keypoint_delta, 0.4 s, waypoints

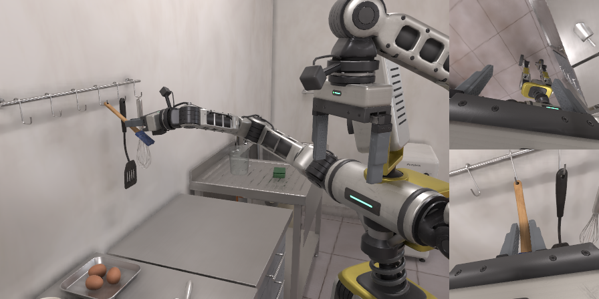R -301 247 1183, -93 15 35, 35 0 94, 20. L 179 179 542, 0 100 0, -41 0 91, 110. Camera 719, 0 28 96, 100 1 0

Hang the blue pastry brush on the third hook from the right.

R464590515514393514501393479 L500500500
